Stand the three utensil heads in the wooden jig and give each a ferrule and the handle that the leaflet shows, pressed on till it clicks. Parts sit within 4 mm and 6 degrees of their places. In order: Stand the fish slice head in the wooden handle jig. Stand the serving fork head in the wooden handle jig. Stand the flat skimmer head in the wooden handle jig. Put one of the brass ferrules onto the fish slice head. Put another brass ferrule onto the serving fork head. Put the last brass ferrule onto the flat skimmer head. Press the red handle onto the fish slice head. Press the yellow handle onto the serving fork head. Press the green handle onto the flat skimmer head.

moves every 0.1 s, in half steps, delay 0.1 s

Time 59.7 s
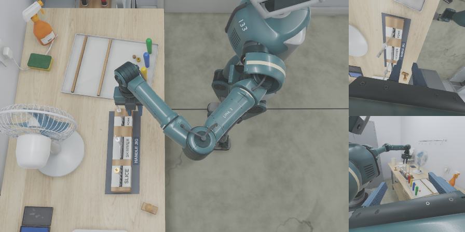C571 R542739500456507410412474541110e609795534 L475779349506597475600493500028e526731308

L487510579500466500500
L487514579498464499500
L486518581498464499500
L486520581498466499500
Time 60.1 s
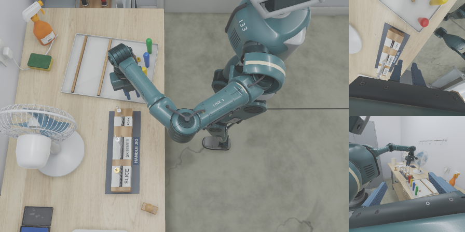C571 R543739500456507410412474541110e609795534 L473782367514596475596493527025e515729320

L486522581498466499500
L488526582498466499500
L488528582498466499500
L487532579497466498500
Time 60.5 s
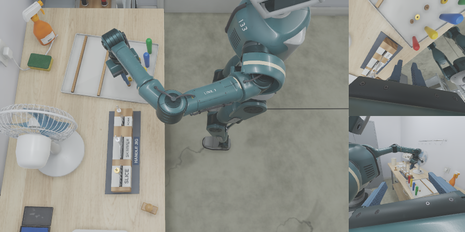C571 R542739500456507410412474541110e609795535 L470788385521595478586493551025e506731336

L491536577496466499500
L491540577497466500500
L492542576497466500500
L496546574496466499500
